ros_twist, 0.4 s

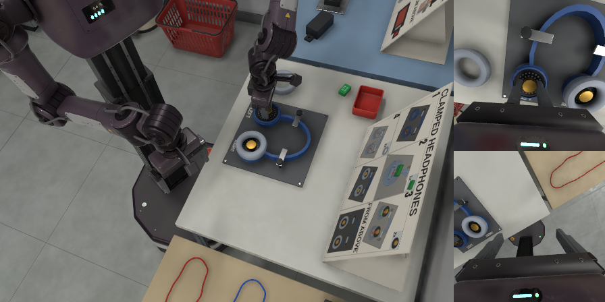R 368 -80 179, 0 0 -100, 0 -100 0, 110. L 296 245 40, 0 0 -100, 54 -84 0, 28. Base. Camera 877 -220 1070, -46 24 -85, 64 75 -14

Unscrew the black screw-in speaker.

right_twist: {linear: {x: 0.000, y: 0.000, z: 0.000}, angular: {x: 0.00, y: 0.00, z: 0.00}}
right_gripper: {position: 0.110}
left_twist: {linear: {x: 0.000, y: -0.001, z: 0.001}, angular: {x: 0.00, y: 0.00, z: 2.05}}
left_gripper: {position: 0.001}
cmd_vel: {linear: {x: 0.000, y: 0.000}, angular: {z: 0.000}}
